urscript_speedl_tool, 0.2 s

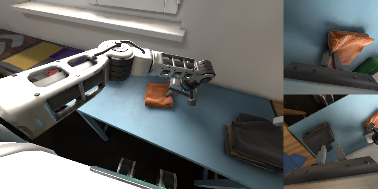R 356 250 102, -4 98 20, -82 -15 56, 30. L 143 432 339, -31 92 24, -93 -35 14, 12. Base. Head 14 52. Camera 1233, 0 78 62, 100 0 0

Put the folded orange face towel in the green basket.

speedl(in_tool([0.000, 0.000, 0.000, 0.00, 0.00, 0.00]), a=5) # right
rq_move(185) # right
speedl(in_tool([-0.003, 0.006, -0.004, 0.01, 0.02, 0.01]), a=5) # left
rq_move(242) # left
set_base([0.000, 0.000, 0.00])
set_head([0.00, 0.00])
